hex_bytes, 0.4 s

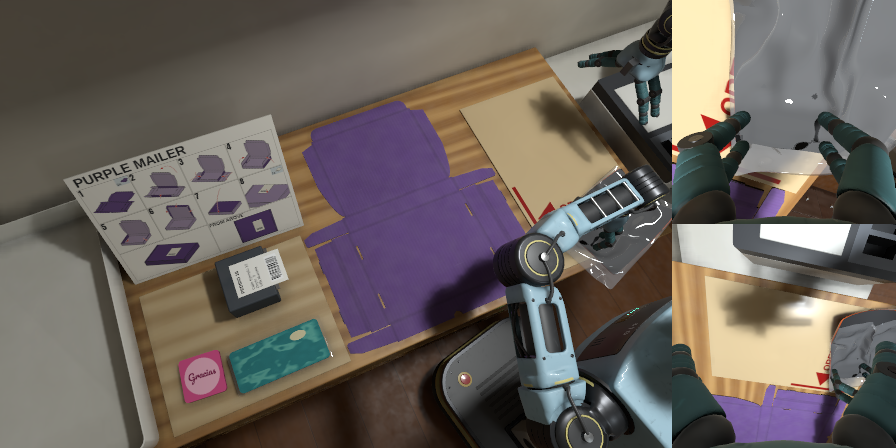R 629 830 660, 0 100 0, 55 0 -84, 112, tips 18 -94 113, 19 92 114, -19 93 114, -19 -93 114. L 594 1005 396, 0 100 1, 73 1 -69, 70, tips 19 43 131, 19 -43 131, -19 -48 131, -19 49 131. Base. Camera 1030, 0 93 38, 100 0 0

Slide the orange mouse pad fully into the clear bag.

8008008008008008000008008008008008008008008008008008008007EB8478028008008000007FE8867E28007477E38007C57FF800862802800800800
